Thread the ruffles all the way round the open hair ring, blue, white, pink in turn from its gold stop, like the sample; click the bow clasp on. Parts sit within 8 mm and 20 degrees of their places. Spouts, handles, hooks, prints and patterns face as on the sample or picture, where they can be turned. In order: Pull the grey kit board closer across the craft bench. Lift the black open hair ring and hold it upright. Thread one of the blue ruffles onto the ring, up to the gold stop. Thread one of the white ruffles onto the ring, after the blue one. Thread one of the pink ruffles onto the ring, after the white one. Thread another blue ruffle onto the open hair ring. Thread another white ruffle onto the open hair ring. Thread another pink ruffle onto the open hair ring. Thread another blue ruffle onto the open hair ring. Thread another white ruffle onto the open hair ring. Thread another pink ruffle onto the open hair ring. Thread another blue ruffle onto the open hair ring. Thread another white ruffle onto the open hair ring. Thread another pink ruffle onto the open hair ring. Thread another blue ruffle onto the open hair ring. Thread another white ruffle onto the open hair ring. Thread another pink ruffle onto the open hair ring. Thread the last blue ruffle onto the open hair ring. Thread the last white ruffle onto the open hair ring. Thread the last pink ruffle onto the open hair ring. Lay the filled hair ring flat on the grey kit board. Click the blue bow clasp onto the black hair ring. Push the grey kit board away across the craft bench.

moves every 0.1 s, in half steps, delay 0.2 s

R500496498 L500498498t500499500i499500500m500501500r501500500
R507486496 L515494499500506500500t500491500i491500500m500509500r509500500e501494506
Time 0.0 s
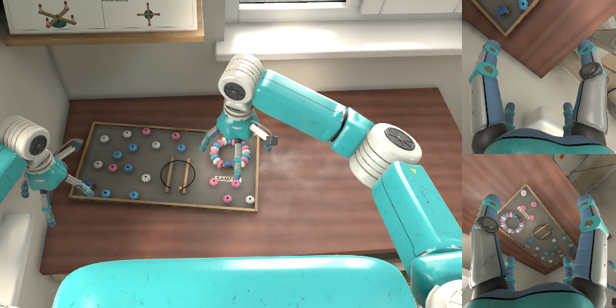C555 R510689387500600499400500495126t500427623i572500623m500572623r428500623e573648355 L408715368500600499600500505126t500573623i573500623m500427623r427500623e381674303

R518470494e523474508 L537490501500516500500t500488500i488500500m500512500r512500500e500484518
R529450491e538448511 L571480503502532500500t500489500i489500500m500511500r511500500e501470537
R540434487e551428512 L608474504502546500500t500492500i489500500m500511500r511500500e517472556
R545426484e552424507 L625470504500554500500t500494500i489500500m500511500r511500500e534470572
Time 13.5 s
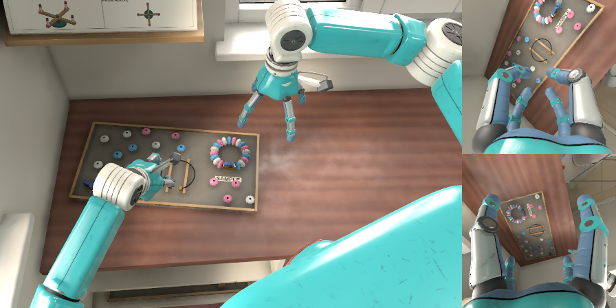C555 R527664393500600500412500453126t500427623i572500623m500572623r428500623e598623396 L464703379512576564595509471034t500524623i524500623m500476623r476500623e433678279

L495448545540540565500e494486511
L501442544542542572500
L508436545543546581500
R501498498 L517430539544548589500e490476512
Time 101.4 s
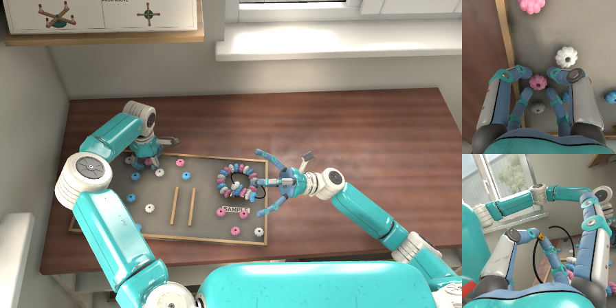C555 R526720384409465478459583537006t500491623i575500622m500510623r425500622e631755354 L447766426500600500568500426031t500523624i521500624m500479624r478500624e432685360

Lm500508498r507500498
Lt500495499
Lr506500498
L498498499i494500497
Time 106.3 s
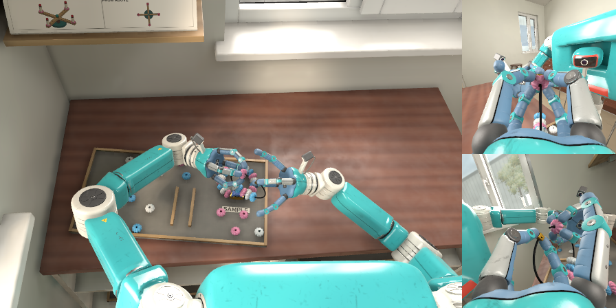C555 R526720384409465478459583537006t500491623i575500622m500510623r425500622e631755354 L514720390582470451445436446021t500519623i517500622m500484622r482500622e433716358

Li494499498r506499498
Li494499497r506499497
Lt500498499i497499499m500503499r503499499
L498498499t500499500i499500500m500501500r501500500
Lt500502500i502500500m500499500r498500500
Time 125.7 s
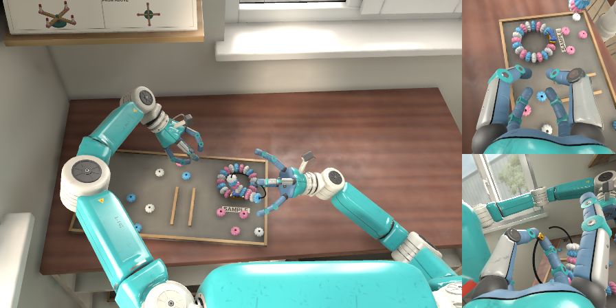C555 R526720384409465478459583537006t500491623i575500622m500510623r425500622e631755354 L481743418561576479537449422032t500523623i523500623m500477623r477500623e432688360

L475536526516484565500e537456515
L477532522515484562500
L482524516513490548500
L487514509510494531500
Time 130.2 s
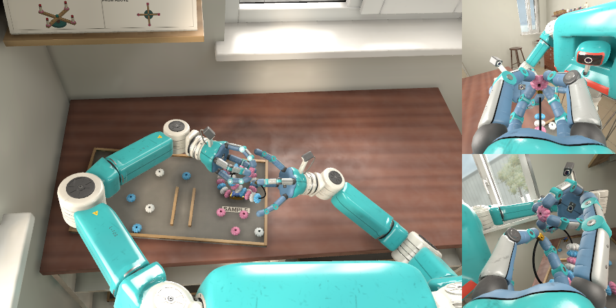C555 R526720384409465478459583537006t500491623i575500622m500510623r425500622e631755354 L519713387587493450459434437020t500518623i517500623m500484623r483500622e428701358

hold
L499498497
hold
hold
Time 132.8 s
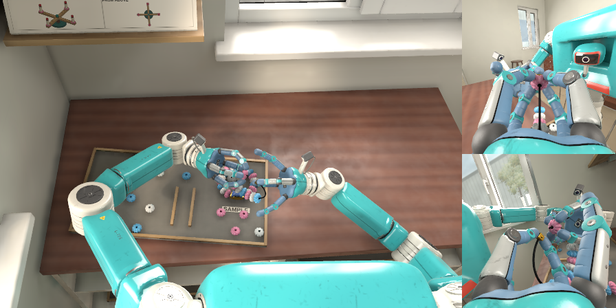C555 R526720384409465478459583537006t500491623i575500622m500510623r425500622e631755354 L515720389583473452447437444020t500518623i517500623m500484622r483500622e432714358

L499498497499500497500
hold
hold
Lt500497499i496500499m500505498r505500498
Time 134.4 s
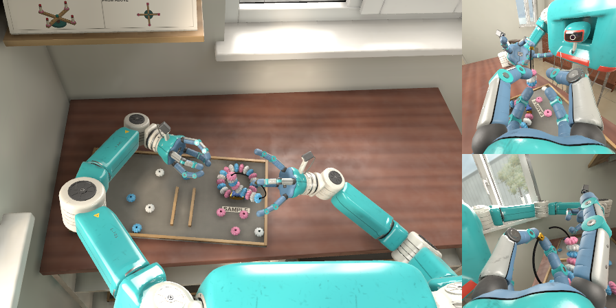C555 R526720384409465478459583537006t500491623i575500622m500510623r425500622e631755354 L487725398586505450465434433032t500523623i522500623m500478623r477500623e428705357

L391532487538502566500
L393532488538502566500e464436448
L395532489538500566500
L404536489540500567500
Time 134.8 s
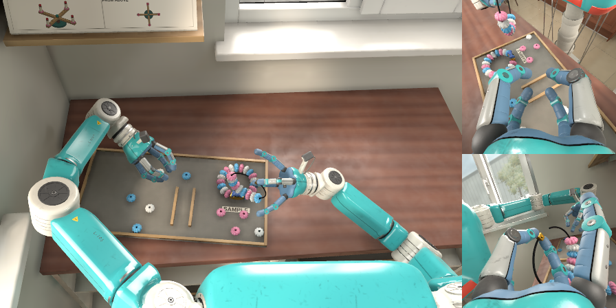C555 R526720384409465478459583537006t500491623i575500622m500510623r425500622e631755354 L463734396570558459495446416033t500523623i523500623m500477623r477500623e419691348

L415544489540502567500
L438554491538502566500
L461562493535500562500
L484552497530500549500
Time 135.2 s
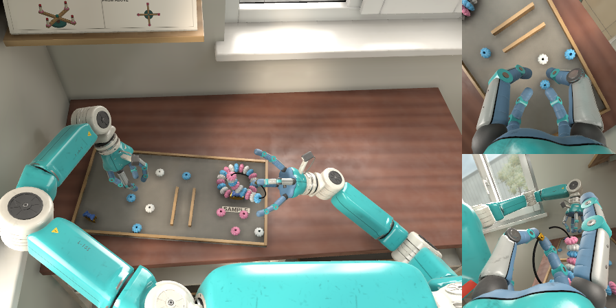C555 R526720384409465478459583537006t500491623i575500622m500510623r425500622e631755354 L441746394526595484516480403033t500523623i523500623m500477623r477500623e411680334

L496536498522500534500
L501518498
L501504498502500505500
hold
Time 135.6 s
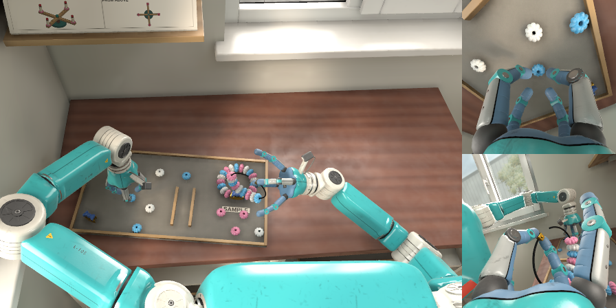C555 R526720384409465478459583537006t500491623i575500622m500510623r425500622e631755354 L439755395500600500518500402033t500523623i523500623m500477623r477500623e410679332

hold
L500510500
L498524499
L498532499
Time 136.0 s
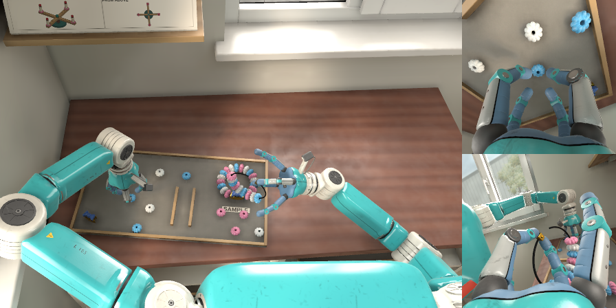C555 R526720384409465478459583537006t500491623i575500622m500510623r425500622e631755354 L439755395499600500518500402033t500523623i523500623m500477623r477500623e410679332

L500534500
L500530500e503506508
L500524500t500495499i496500500m500503500r503500500
L500514500t500494499m500504500r504500500
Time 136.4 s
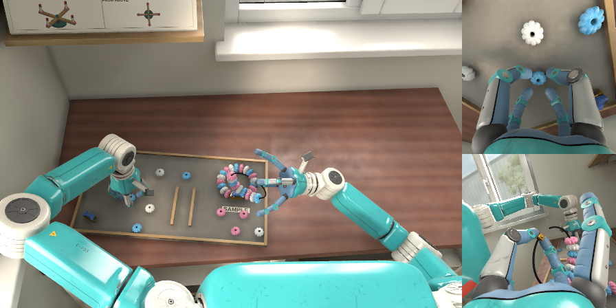C555 R526720384409465478459583537006t500491623i575500622m500510623r425500622e631755354 L438764395499600499518500402033t500523623i523500623m500477623r477500623e410682334

Lt500495500i496500500
Lt500496500i496500500m500504500r504500500
Li495500500m500504500r504500500
Li497500499m500502499r502500499
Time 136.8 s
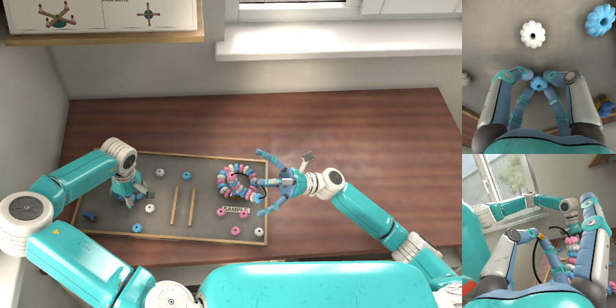C555 R526720384409465478459583537006t500491623i575500622m500510623r425500622e631755354 L439766395500600500518500402024t500518623i520500623m500481623r481500623e411683335

L496498498500500500500t500496498i493500497m500506497r506500497
L495482497496500494500t500495498i493500497m500506497
L501456498491500482500t500495498i494500498m500507498r506500498
L521426498483500470500i496500498m500505498r504500498
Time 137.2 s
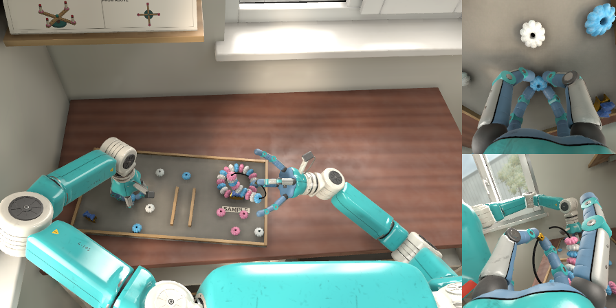C555 R526720384409465478459583537006t500491623i575500622m500510623r425500622e631755354 L438765395501600499518498402021t500516623i517500622m500482622r483500622e410682334

L542408500475500458500
L570410501472500452500r505500498
L590422502472500452500i495500498m500507497r506500498
L599428500474500452500e524504540
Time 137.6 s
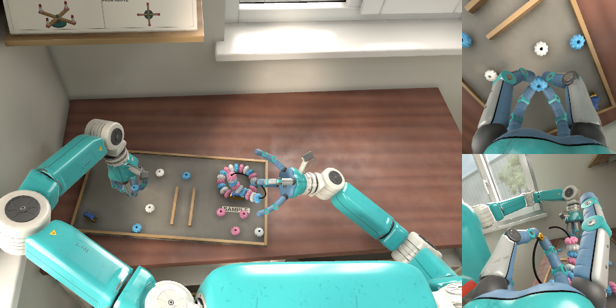C555 R526720384409465478459583537006t500491623i575500622m500510623r425500622e631755354 L448747395529594483515478404020t500516623i517500622m500482622r482500622e412681336

L601428501474500452500e525508540
L601428501472500452500e527512541
L599430500472498452500
L600432498472498452500
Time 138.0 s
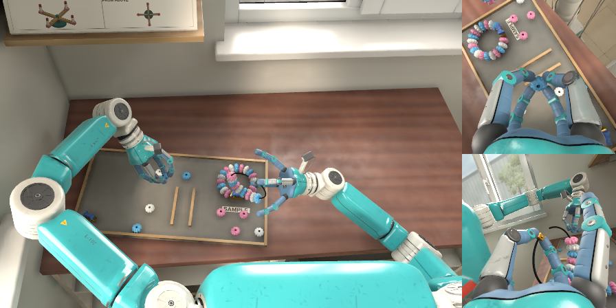C555 R526720384409465478459583537006t500491623i575500622m500510623r425500622e631755354 L470732395560573465503455411020t500516623i517500622m500482622r483500622e417682345

L600432498474500452500
L602432499474500452500
L604438493472500452500e529530533
L608454477470500451500e522536523
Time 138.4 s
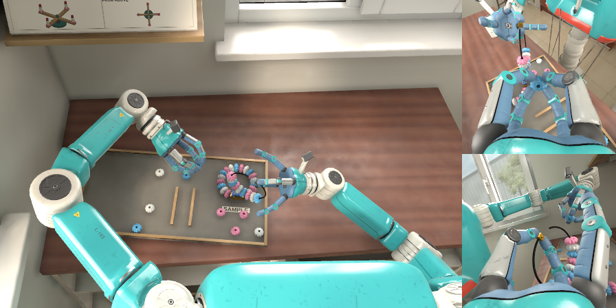C555 R526720384409465478459583537006t500491623i575500622m500510623r425500622e631755354 L492716395580539454485440422020t500516623i517500622m500482622r483500622e423688352

L607474464472500452500
L587498461477498459500
L563518468483498470500
L538528480491498485500
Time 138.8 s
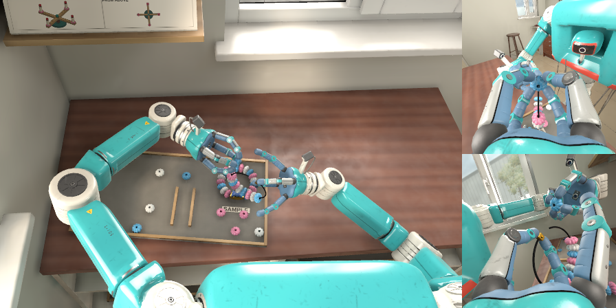C555 R526720384409465478459583537006t500491623i575500622m500510623r425500622e631755354 L514710389587500450463434435020t500516623i517500622m500482622r483500622e427698357

L518530489498500495500
L507518494
hold
hold
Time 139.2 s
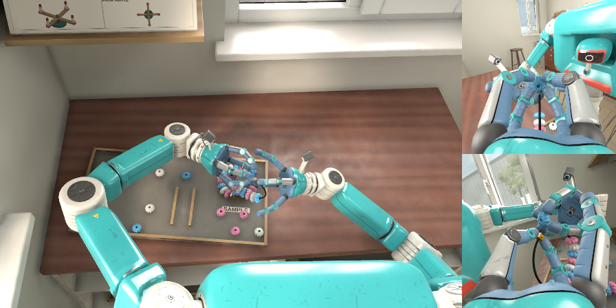C555 R526720384409465478459583537006t500491623i575500622m500510623r425500622e631755354 L520715386587492451458434437020t500516623i517500622m500482622r483500622e429705357

hold
L498502499501500503500
L499508497503500503500
L499510497503500503500e501494503
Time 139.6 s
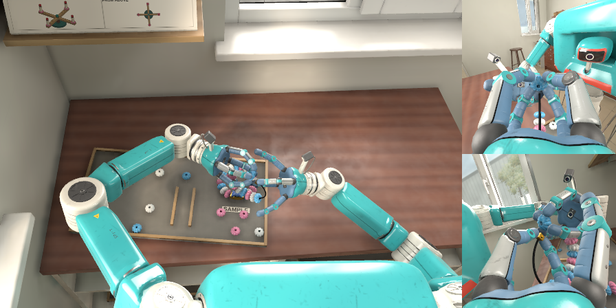C555 R526720384409465478459583537006t500491623i575500622m500510623r425500622e631755354 L520716386587493451459434437020t500516623i517500622m500482622r483500622e429705357

L498510499503500503500
L497504501
hold
L496498500
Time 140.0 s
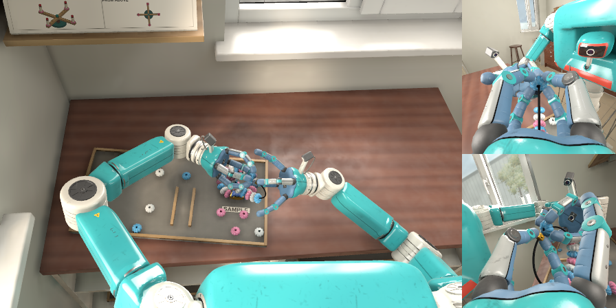C555 R526720384409465478459583537006t500491623i575500622m500510623r425500622e631755354 L519718387587495451460435436020t500516623i517500622m500482622r483500622e429704358

L495498502498500499500
L492500503497500497500
L489500504495500491500
L489500506491500485500
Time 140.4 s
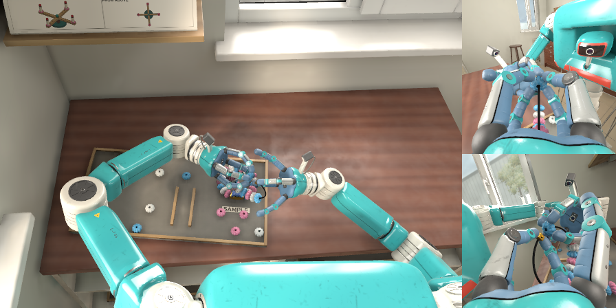C555 R526720384409465478459583537006t500491623i575500622m500510623r425500622e631755354 L518719387587494451459434436020t500516623i517500622m500482622r483500622e429705357

L489502506490502480500
L489504506489502477500
L489504504488502479500
L490504502489502482500t500495498i496500499m499506498
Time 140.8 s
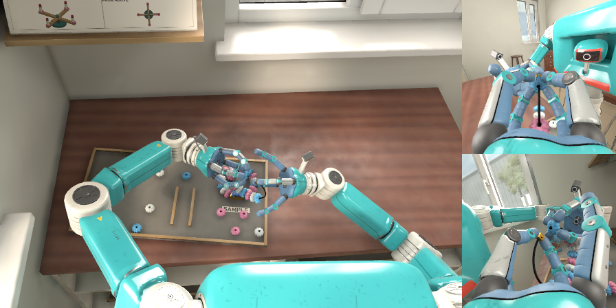C555 R526720384409465478459583537006t500491623i575500622m500510623r425500622e631755354 L515719389585479451450436442020t500516623i517500622m500482622r483500622e430712357

L493502501491502485500
L497500501
L500498500499500497500
Lm499507497
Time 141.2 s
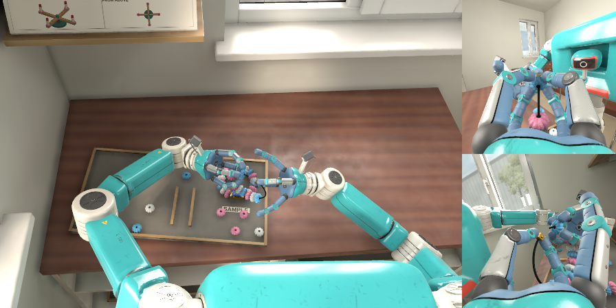C555 R526720384409465478459583537006t500491623i575500622m500510623r425500622e631755354 L514720390581467452443438446020t500516623i517500622m500482623r483500622e432717357

hold
Lt500496498i497500499m499505498r504500499
L499498497t500499499i499500499m500502499r501500499
Lt500501500i501500500m500499500r499500500
Lt500502500i502500500m500498500r498500500
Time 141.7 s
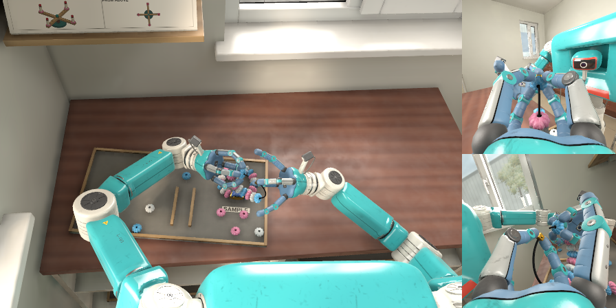C555 R526720384409465478459583537006t500491623i575500622m500510623r425500622e631755354 L514720390581466452443438446020t500516623i517500623m500482623r483500623e432717357

L497498501t500503500i504500500m500497500r497500500
L485502509t500504500i504500500m500496500r496500500
L468504516501500503500t500504500m500497500r498500500
L442502530506500511500t500503500r498500500e496476505
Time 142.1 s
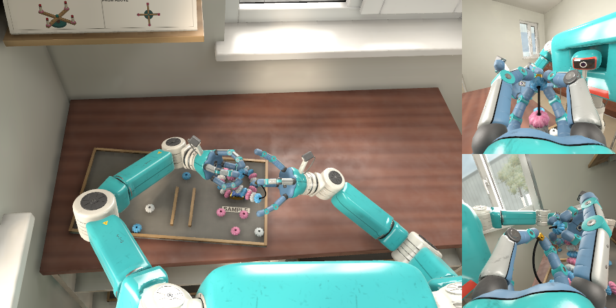C555 R526720384409465478459583537006t500491623i575500622m500510623r425500622e631755354 L512721391581467452443438446027t500520623i520500622m500479623r479500622e433717357

L419500537514498522500t500502500i501500500e490458507
L408508523524498540500
L404520502530500554500i501500500
L407526486536500561500
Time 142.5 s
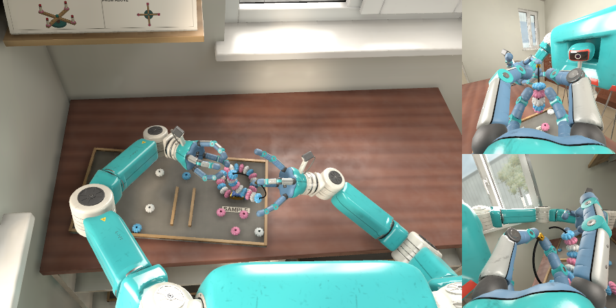C555 R526720384409465478459583537006t500491623i575500622m500510623r425500622e631755354 L499722397585480451451436441032t500523623i522500623m500477623r478500623e431713358

L413530478539500564500
L416532472540500567500e451422453
L416534472538500566500e455424446
L418534473538502566500
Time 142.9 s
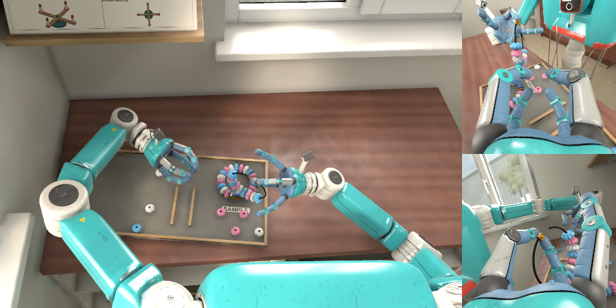C555 R526720384409465478459583537006t500491623i575500622m500510623r425500622e631755354 L480730394582533453481438424032t500523623i523500623m500477623r477500623e422699351

L420536474538502566500
L431540477538500566500
L446546479540500567500
L463554485538500566500
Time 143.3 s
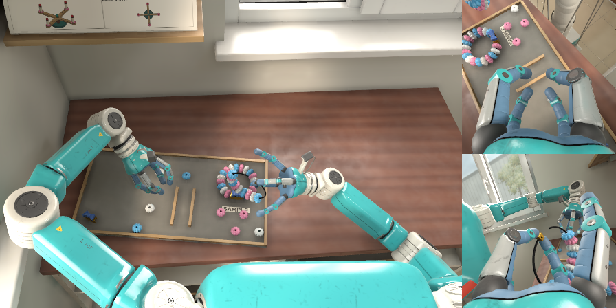C555 R526720384409465478459583537006t500491623i575500622m500510623r425500622e631755354 L461740389553579469506459409032t500523623i523500623m500477623r477500623e413684339

L478558490537500563500
L490548493530502549500
L497532497520502533500
L501514498509500518500
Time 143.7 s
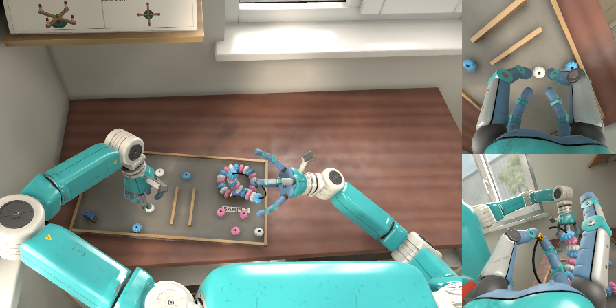C555 R526720384409465478459583537006t500491623i575500622m500510623r425500622e631755354 L453753386507600496518494402032t500523623i523500623m500477623r477500623e410679332

hold
L500498500
hold
L499500497
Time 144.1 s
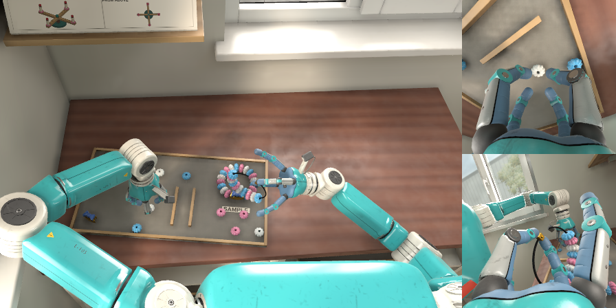C555 R526720384409465478459583537006t500491623i575500622m500510623r425500622e631755354 L453755387499600500518500402032t500523623i523500623m500477623r477500623e410680333

L498510499
L499522502
L499530502
L500534500e501510507
